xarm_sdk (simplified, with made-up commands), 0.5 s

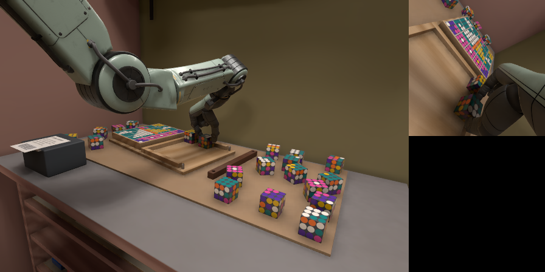R 721 -189 58, 30 -15 -94, 46 89 1, 24, tips 19 27 149, 20 86 150, 8 54 76, -13 52 67. Base. Camera -70 -377 296, 93 23 -28, 25 -97 4
arm.set_servo_cartesian([720.7, -189.5, 58.4, 179.5, 19.5, 152.7])
arm.set_gripper_position(178)
arm.move_thumb(19.4, 26.7, 148.6)
arm.move_index(19.6, 86.3, 150.2)
arm.move_middle(8.2, 53.6, 75.6)
arm.move_ring(-13.5, 52.0, 67.5)
base.move(0.0, 0.0, 0.0)

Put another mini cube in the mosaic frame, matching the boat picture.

arm.set_servo_cartesian([717.5, -188.9, 64.6, 159.1, 18.1, 146.5])
arm.set_gripper_position(211)
arm.move_thumb(19.4, 22.7, 148.6)
arm.move_index(19.6, 89.3, 150.3)
arm.move_middle(8.2, 52.2, 88.0)
arm.move_ring(-13.4, 48.8, 79.1)
